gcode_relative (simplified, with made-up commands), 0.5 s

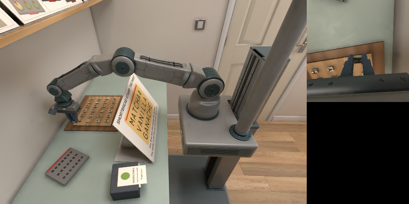R 756 30 82, 1 0 -100, 100 -7 1, 19. Base. Camera 264 620 710, 6 -77 -64, -100 -5 -3

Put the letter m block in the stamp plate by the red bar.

G91 G1 X-20.6 Y97.0 Z6.8 A0.4 B0.0 C-9.3 S11.3
